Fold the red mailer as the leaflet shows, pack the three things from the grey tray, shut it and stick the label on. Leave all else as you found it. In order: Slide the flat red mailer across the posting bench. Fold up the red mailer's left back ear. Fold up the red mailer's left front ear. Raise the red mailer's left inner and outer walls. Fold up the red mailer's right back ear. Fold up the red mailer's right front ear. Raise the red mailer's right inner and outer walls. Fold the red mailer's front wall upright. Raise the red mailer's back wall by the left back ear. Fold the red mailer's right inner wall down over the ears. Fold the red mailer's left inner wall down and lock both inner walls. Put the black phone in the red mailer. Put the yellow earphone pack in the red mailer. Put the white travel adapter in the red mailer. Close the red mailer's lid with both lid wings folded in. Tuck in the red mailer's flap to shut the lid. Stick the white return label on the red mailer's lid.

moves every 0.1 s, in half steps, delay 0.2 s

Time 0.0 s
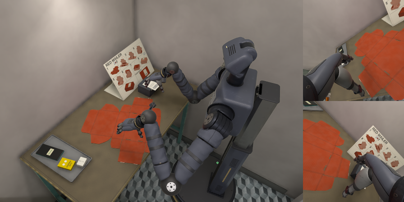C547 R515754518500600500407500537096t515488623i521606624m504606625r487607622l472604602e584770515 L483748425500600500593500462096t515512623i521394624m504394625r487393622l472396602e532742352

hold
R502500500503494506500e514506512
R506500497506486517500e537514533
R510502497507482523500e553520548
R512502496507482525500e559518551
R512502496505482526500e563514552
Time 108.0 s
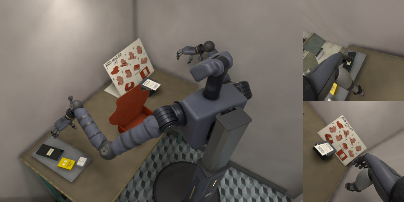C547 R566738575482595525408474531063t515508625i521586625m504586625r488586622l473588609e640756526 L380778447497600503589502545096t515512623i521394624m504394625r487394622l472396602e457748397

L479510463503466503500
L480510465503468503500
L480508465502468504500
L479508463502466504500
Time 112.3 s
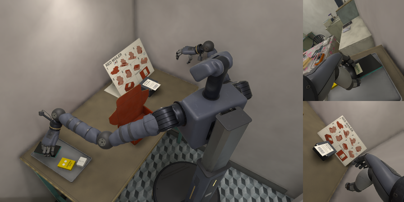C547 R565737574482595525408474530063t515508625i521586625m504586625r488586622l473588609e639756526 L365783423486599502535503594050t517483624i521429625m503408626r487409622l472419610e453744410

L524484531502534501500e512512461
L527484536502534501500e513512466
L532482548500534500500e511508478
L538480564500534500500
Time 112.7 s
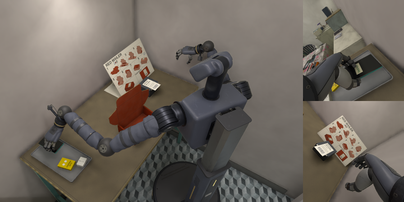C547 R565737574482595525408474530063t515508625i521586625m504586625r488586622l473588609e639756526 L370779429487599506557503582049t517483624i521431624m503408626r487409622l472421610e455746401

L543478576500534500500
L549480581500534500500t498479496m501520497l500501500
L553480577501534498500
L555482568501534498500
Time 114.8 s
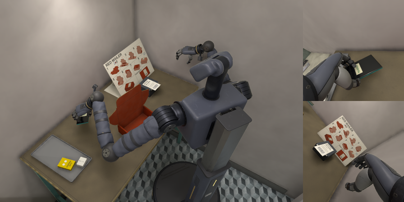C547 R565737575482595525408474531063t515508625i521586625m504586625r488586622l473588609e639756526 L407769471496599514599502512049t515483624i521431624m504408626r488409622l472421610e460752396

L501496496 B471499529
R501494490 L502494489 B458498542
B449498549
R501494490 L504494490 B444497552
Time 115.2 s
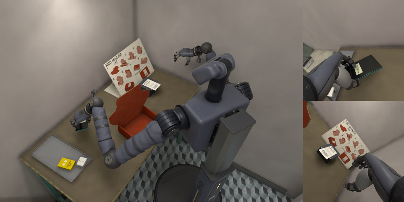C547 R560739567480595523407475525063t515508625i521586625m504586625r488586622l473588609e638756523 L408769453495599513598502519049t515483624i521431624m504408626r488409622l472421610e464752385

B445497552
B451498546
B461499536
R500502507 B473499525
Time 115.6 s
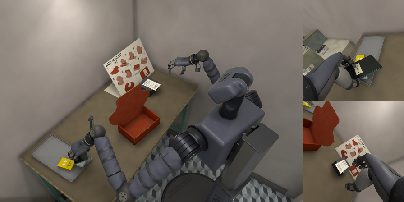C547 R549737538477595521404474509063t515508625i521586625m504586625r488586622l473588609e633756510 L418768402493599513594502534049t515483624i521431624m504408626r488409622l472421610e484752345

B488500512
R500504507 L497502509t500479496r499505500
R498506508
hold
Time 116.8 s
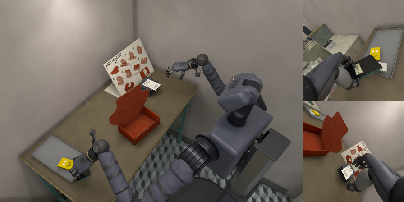C547 R547738528475595519403474504063t515508625i521586625m504586625r488586622l473588609e632756503 L424769384492599512592502540049t515483624i521431624m504408626r487409622l472421610e496752327

L564486575499532503500t501479496
L567484580499534503500
L568484582501534502500
L567482580502534499500e488504529
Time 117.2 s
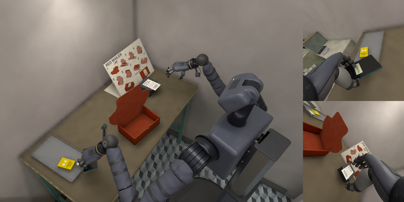C547 R547738528475595519403474504063t515508625i521586625m504586625r488586622l473588609e632756503 L435766397493599513598505521049t515483624i521431624m504408626r487409622l472421610e496753329

L567480580503534498500e485504536
L566478581503532498500e487508545
L567478583503532498500
L567480583505532497500
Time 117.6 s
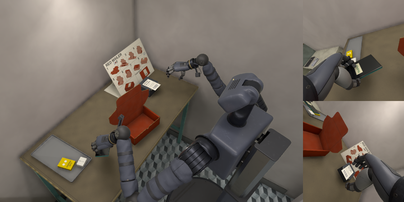C547 R547738528475595519403474504063t515508625i521586625m504586625r488586622l473588609e632756503 L448763413496599515600505499049t516483624i521431624m504408626r487409622l472421610e494755336

L567486583503532498500
L565492584502532499500
L563502585502532499500
L562510586500532500500
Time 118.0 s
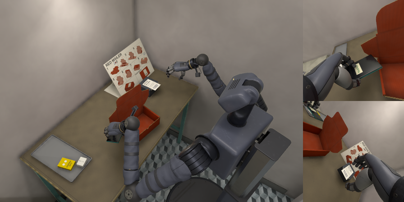C547 R547738528475595519403474504063t515508625i521586625m504586625r488586622l473588609e632756503 L465759434502598517596503471049t516483624i521431624m504408626r487409622l472421610e491757349

L559520586500530500500
L559526586498530501500
L557534582498530501500
L552540578498528501500
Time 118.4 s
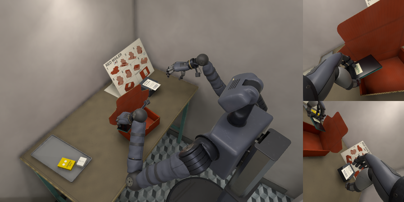C547 R547738528475595519403474504063t515508625i521586625m504586625r488586622l473588609e632756503 L477761451505599516587503452049t516483624i521431624m504408626r487409622l472421610e492760364

L539544563498522501500
L523548542501514502500e512510514
L509568521501506502500e514516488
L497584507
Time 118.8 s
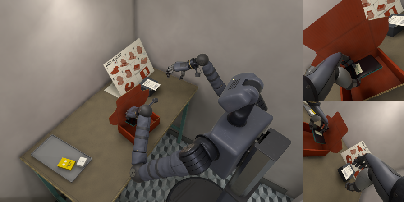C547 R547738528475595519403474504063t515508625i521586625m504586625r488586622l473588609e632756503 L489772469507599512575503433049t516483624i521431624m504408626r487409622l472421610e496763375

L496582501502500499500
L499570498
L502552499
L502534499
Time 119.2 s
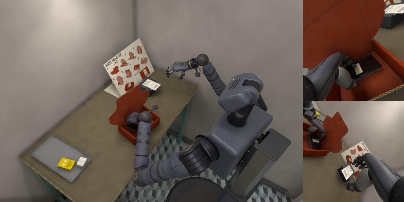C547 R547738528475595519403474504063t515508625i521586625m504586625r488586622l473588609e632756503 L489789471508599512573503432049t516483624i521431624m504408626r487409622l472421610e500767372

L499518498
Lt499478495i500501500m501520496r501503500
hold
hold
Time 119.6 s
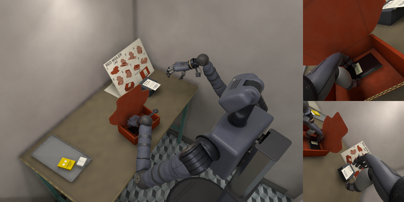C547 R547737528475595519403474504063t515508625i521586625m504586625r488586622l473588609e632756503 L490794471506599514573505432049t515483624i521431624m504408626r487413622l472421610e502769369

Lt500488498m501510499r500501500
Lt500499500i500499500m500499500r500499500
L499508498t500501500i500498500m500498500r500498500l500498500
L499506498t500502500i500496500m500496500r500496500l500497500
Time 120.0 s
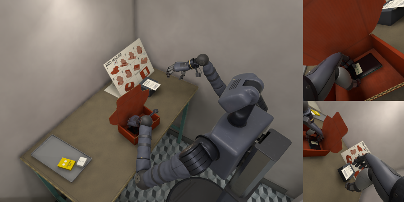C547 R547737528475595519403474504063t515508625i521586625m504586625r488586622l473588609e632756503 L489794471506599514573505432050t515484624i521431624m504408626r488414622l472421610e502769369

L499502498t500504500i500495500m500495500r499495500l500496500
L499492498t500511500i500487501m500489500r499490500l500490499
L500460500t500518500i500479502m499485500r500483500l500484496
L500424500t500519499i500475501m499491499r500483500l500483494
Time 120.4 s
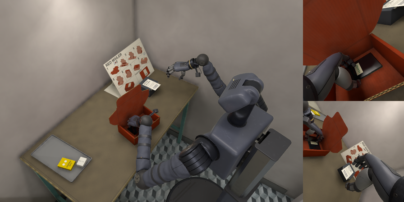C547 R547738528475595519403474504063t515508625i521586625m504586625r488586622l473588609e632756503 L490794471507599513573504432057t515487624i521426624m505404626r487410621l472417610e502769369

L502410496t500513499m500495499r501492500
L501416487i500492499m500497499r500501500e473472518
L488440464497498499500t500502500m500499500r500504500
L469464439499494498500i500499500r500503500
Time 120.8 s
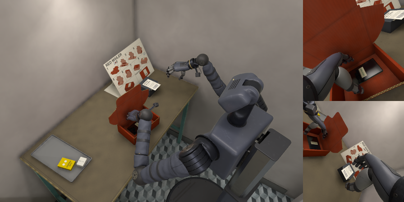C547 R547737528475595519403474504063t515508625i521586625m504586625r488586622l473588609e632756503 L490779470507599513574503432096t515508624i521399626m504393625r487393622l472399604e499766373

L453480421500492500500m500501500
L443486413498492501500
L439490411497492499500m500503500
L437492412499490498500m500504500
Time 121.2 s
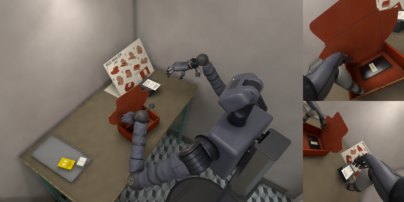C547 R547738528475595519403474504063t515508625i521586625m504586625r488586622l473588609e632756503 L482771456506599513577503436096t515509624i521398625m504393625r487397622l472398604e494762364

L434492414500490500500m500504500
L430494417498490501500
L427498422498486501500
L422504429498484501500
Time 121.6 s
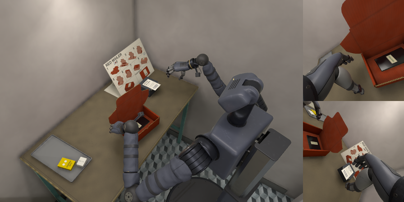C547 R547738528475595519403474504063t515508625i521586625m504586625r488586622l473588609e632756503 L467769437506599512581502441096t515509624i521398625m504397625r487397622l472398604e492757345

L415512441498480501500e498472458
L408520451498478501500
L403526461497476502500
L401530470497476502500
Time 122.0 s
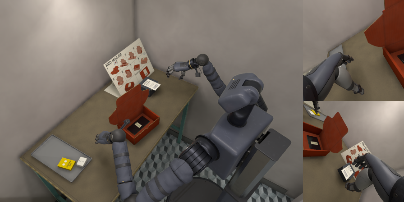C547 R547737528475595519403474504063t515508625i521586625m504586625r488586622l473588609e632756503 L449771422504599512588502453096t515509624i521398625m504398625r487397622l472398604e492750332

L401532474497478502500
L401530474495482503500
L401524474495488503500
L397518472495492503500
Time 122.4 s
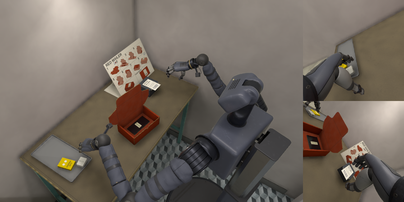C547 R547738528475595519403474504063t515508625i521586625m504586625r488586622l473588609e632756503 L427777415501600510595502468096t515509624i521398625m504398625r487397622l472398604e490749334

L397516472494494502500
L399514474492496503500
L404510477491498504500
L419506482491498504500
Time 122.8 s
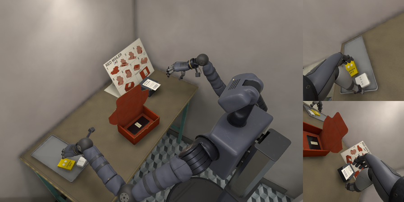C547 R547737528475595519403474504063t515508625i521586625m504586625r488586622l473588609e632756503 L404782408500600506597501474096t515509624i521398625m504398625r487397622l472398604e486747342

L454502492
L486500500
hold
hold
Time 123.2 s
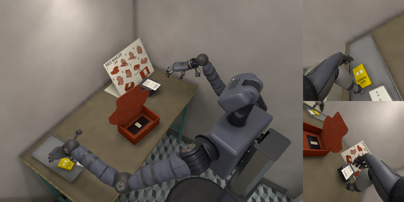C547 R547738528475595519403474504063t515508625i521586625m504586625r488586622l473588609e632756503 L390783404499600501597501475096t515509624i521398625m504398625r487397622l472398604e481743353

hold
hold
hold
L498500501
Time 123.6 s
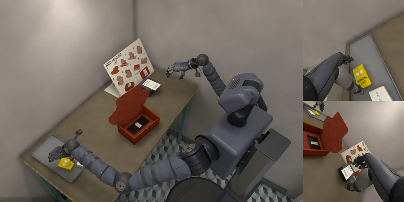C547 R547738528475595519403474504063t515508625i521586625m504586625r488586622l473588609e632756503 L390783405498600501597502475096t515509624i521398625m504398625r487397622l472398604e481743354

hold
hold
hold
L543508493496502491500
L581518485494502480500
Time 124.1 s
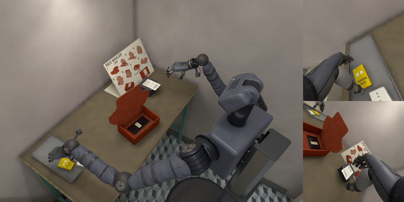C547 R547738528475595519403474504063t515508625i521586625m504586625r488586622l473588609e632756503 L390783405498600501597502475096t515509624i521398625m504398625r487397622l472398604e481743354

L569520485496502479500
L539518493496500483500
L516522499498500489500
L504524502
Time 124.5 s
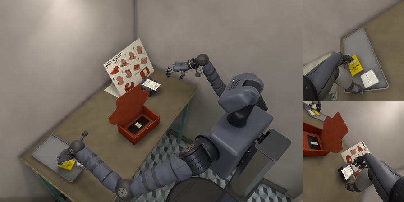C547 R547737528475595519403474504063t515508625i521586625m504586625r488586622l473588609e632756503 L403786402510599497596489474096t515509624i521398625m504398625r487397622l472398604e483745347

L500516500
L499510498
L497508499
L491506501499500498500
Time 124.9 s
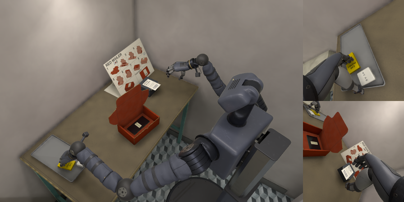C547 R547738528475595519403474504063t515508625i521586625m504586625r488586622l473588609e632756503 L404790402513599497596486474096t515509624i521398625m504398625r487397622l472398604e484746348

L485506503
L482506505m500497501
L486506504
L489504502m500495500
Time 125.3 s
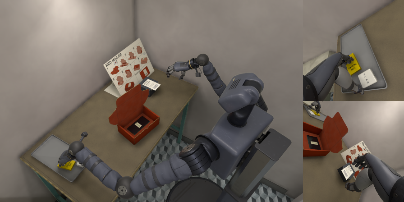C547 R547737528475595519403474504063t515508625i521586625m504586625r488586622l473588609e632756503 L402790403513599497596487474094t515509624i521398625m504401625r487397622l472398604e483746350

L493490500m500494500
L493474500500500500500
L475470502503500508500m500499500
L456476505504500517500m500502500
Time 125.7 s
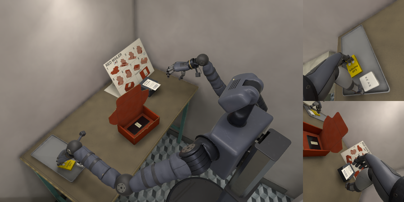C547 R547738528475595519403474504063t515508625i521586625m504586625r488586622l473588609e632756503 L400789403513599497596486474096t515509624i521398625m504396626r487397622l472398604e482745352

L445482508505500518500
L445486508505500518500
L467492505503500512500
L491496501
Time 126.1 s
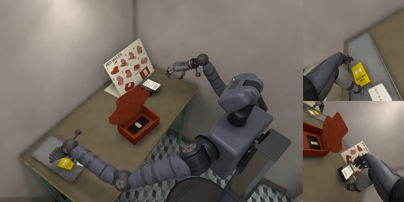C547 R547737528475595519403474504063t515508625i521586625m504586625r488586622l473588609e632756503 L389784404502600500597498474096t515509624i521398625m504397626r487397622l472398604e480742356

hold
L500498500
hold
L503506501t500503499i500497499m500497500r500497500l500498499
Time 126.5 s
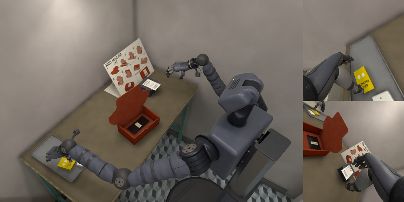C547 R547737528475595519403474504063t515508625i521586625m504586625r488586622l473588609e632756503 L386783405499600501596502474096t515509624i521398625m504397626r487397622l472398604e480741358

L516526495
L527546490
L522546493
L506534498
